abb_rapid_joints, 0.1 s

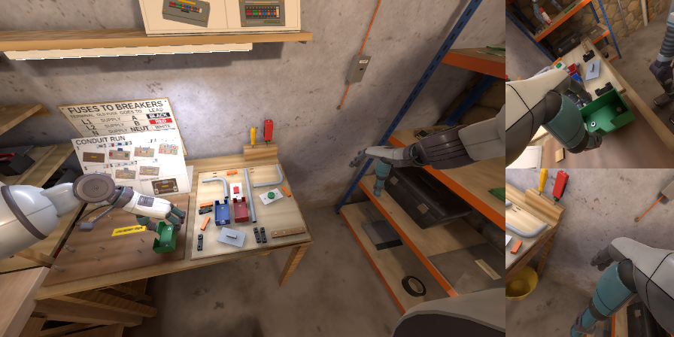R joints -2 130 -25 128 22 -15 104, 500 -481 1064, 0 0 -100, 100 0 0, 119, tips 21 -14 152, 30 130 154, 6 130 155. L joints 66 74 -74 120 102 -53 -54, 465 260 946, -1 0 -100, -4 100 0, 51, tips 22 -22 153, 33 -94 154, 9 -94 154. Torso joints 545. Base. Head -8 45. Camera 140 -11 1526, 70 -10 -71, -14 -99 0
T_ROB_R: MoveAbsJ [-2.0,130.2,-25.2,128.1,22.3,-15.2,104.4], vmax, fine, tool0;
T_ROB_R: g_MoveTo 119.0;
T_ROB_R: Set_thumb [21.3,-13.5,151.9];
T_ROB_R: Set_index [30.0,129.6,153.6];
T_ROB_R: Set_middle [5.7,130.2,154.5];
T_ROB_L: MoveAbsJ [65.6,74.2,-73.6,119.8,102.3,-53.4,-54.1], vmax, fine, tool0;
T_ROB_L: g_MoveTo 51.3;
T_ROB_L: Set_thumb [21.6,-22.0,153.4];
T_ROB_L: Set_index [33.3,-93.7,154.5];
T_ROB_L: Set_middle [8.7,-93.7,154.3];
Set_torso [544.8];
Set_base [0.0,0.0,0.0];
Set_head [-7.8,44.9];

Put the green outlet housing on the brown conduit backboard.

T_ROB_L: MoveAbsJ [65.1,74.0,-73.8,119.5,102.0,-53.0,-54.4], vmax, fine, tool0;
T_ROB_L: g_MoveTo 36.3;
T_ROB_L: Set_thumb [25.4,-64.1,141.1];
T_ROB_L: Set_index [31.5,-71.5,149.9];
T_ROB_L: Set_middle [8.0,-72.7,148.0];
Set_base [-0.1,0.2,0.0];
